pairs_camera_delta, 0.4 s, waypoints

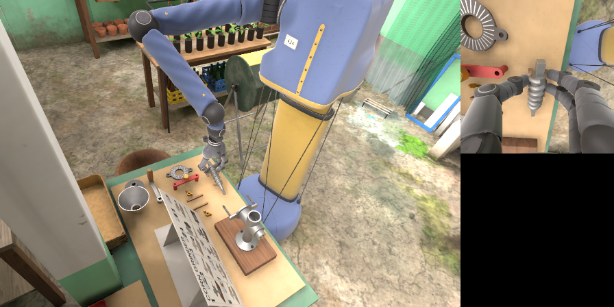R -86 74 1369, -11 68 73, 84 -33 44, 29, tips 0 -26 176, 15 26 178, -15 26 178. Base. Camera 1964, 9 -69 -72

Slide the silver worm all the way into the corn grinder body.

position x=+1 y=+20 z=+15 rotation rx=+10.0 ry=-4.3 rz=+5.6 grip=-16 thumb thumb_x=+0 thumb_y=+20 thumb_z=-7 index index_x=+0 index_y=-15 index_z=-4 middle middle_x=+0 middle_y=-17 middle_z=-5 | base forward=+0 left=+0 turn_left=-0.1
